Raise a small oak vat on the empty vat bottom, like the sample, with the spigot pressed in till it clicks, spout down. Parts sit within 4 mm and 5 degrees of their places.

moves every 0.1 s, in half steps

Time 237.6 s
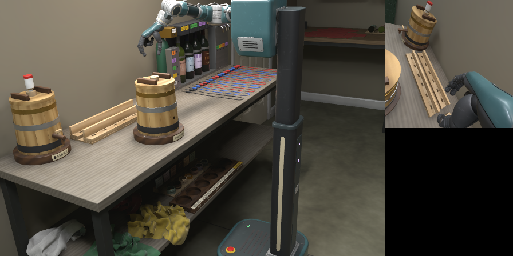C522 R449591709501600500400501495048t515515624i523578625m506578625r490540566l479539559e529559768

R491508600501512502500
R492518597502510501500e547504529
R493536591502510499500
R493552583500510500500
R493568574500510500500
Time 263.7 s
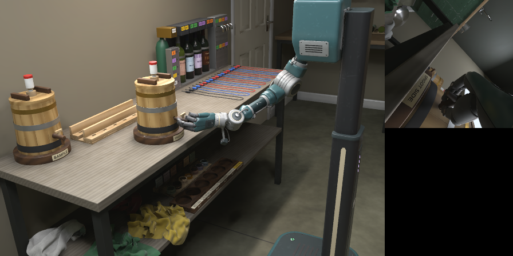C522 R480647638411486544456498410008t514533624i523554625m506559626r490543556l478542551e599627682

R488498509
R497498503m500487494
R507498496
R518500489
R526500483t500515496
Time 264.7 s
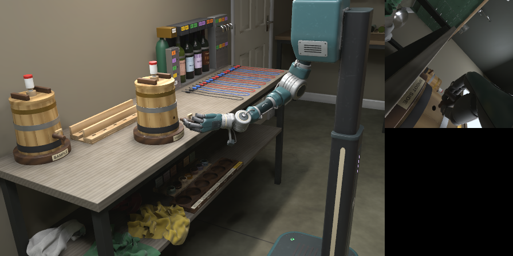C522 R487647635412486545455498411009t516533624i523555625m506559626r490543556l478542551e605629681

hold
hold
hold
hold
R490498503505500497500t499512497
R480498509511502493500
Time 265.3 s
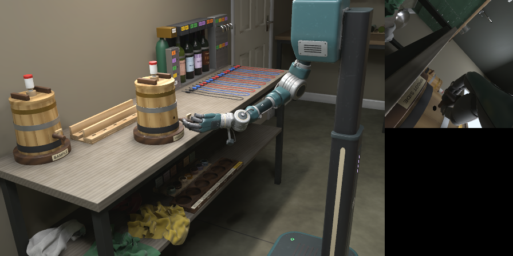C522 R485647635411487545455501411009t515533624i523555625m506559626r490543556l478542551e605629681

R476498510509502494500
R480500509505502497500
R484498508
R486498508
R486498510
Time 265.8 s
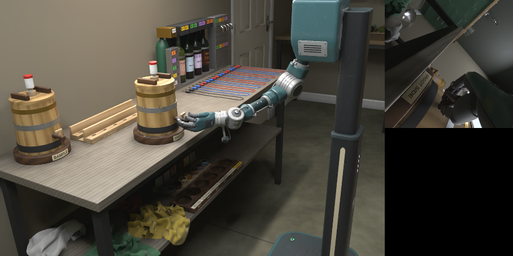C522 R480647638412487545454505412009t515533625i523555625m506559626r490543556l478542551e602628680

R486500510
R491500504
hold
hold
hold
R495500503t500519493i499495498m499486493
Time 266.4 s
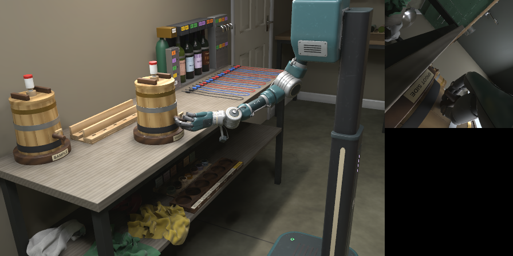C522 R478647640412487545454505412009t515533625i523555625m506559626r490543556l478542551e600627680

R487500507t500522492i499494498m499485492
R486500508i499494498m500484492
R482498509t501524491
R476500512t502527489i499494497m500482491
R471500516t504530487i497488494m498484492
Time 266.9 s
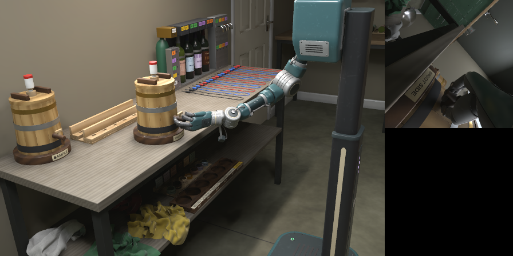C522 R477647640412487545454505411008t514533624i523552624m509559626r490543556l478542551e598626681

Rt504532486m497483492
hold
hold
hold
hold
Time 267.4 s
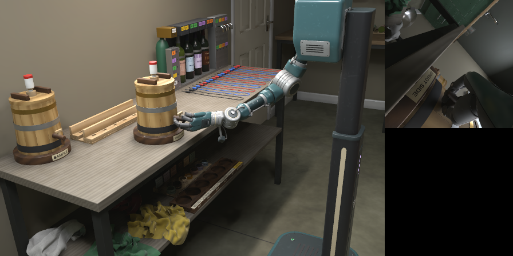C522 R477647640412487545454505411006t513534624i523550623m510559626r490543556l478542551e597626681

R484496508
R495496503
R503496497
R510496491
R510496491
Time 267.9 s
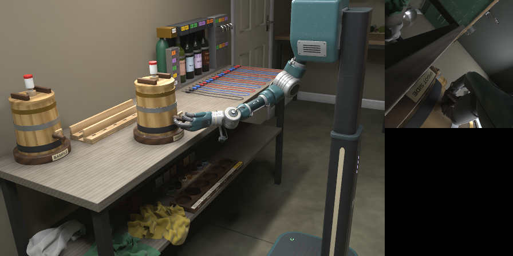C522 R477647640412487546453505412006t513534624i523551624m510560626r490543556l478542551e599627681

Rt504527489i498491496m495483492
Rt505530487i498490495m495482491
Rm496481490
Rt502528487i498494497m498478488
Ri498496499m499477488
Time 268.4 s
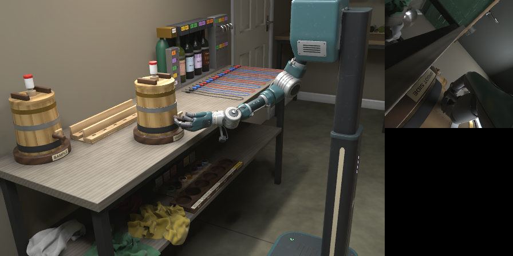C522 R478647640412487546453506412002t516537624i522546622m510561627r490543556l478542551e600627681

Rt500522491i499497499m498482491
R504494493t500508497i500499499m497493497
R500494494t501500500i501501500m499501500
Rt500499500i501501500m498502500
R504496493t500499500i501502500m499502500
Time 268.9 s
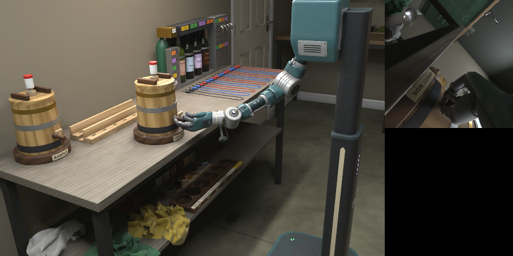C522 R478647640412487545454506412006t516534624i523547622m507563627r490543556l478542551e600627681

R519496485t499499500i500503500m499502500
R537498474t499496500i502509501m500505500r500499501l500499501
R549498466t499489500i502518502m500508499r500499502l500500503
R556496462t499485499i500523501m500508498r500498506l500499504e551518480
R567488457t499490500i498519501r500499504l501497504e564520475
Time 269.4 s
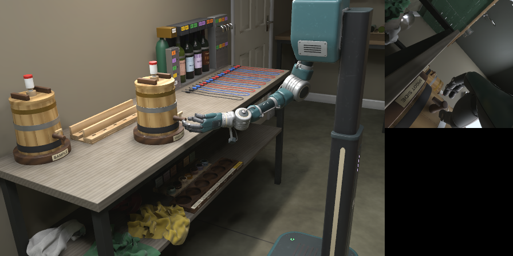C522 R489646633412487545454505411035t515521624i525570624m506572626r490541560l478541554e608630678

R573480454t500497500i498507501r500499507l501498505e570518473
R565478458t500502500i499499501l500500503e562512476
R550482468r500499503l500500503e547508482
R526490483t500501500r500500502e524504490
Rm500499500r500500501e508500498
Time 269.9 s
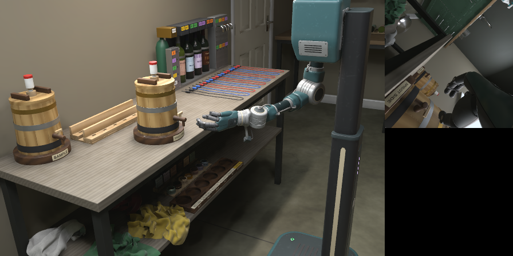C522 R502642625412487546453505412037t515521624i523573625m506573625r490540566l478539559e622634672

R499500498500498500500l501500501
hold
hold
hold
hold
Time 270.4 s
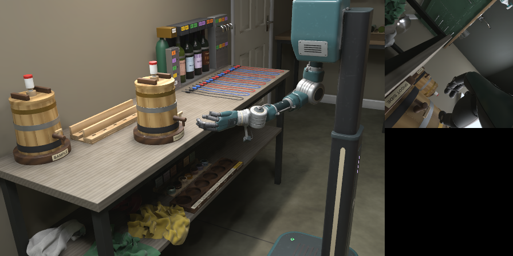C522 R502642625412487545454505411036t515521624i523573625m506572625r490540566l479539560e622633672

hold
hold
hold
hold
hold
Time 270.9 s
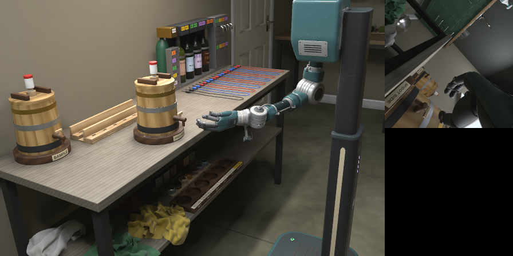C522 R502642625412487545454505411036t515521624i523573625m506572625r490540566l479539560e622633672

done
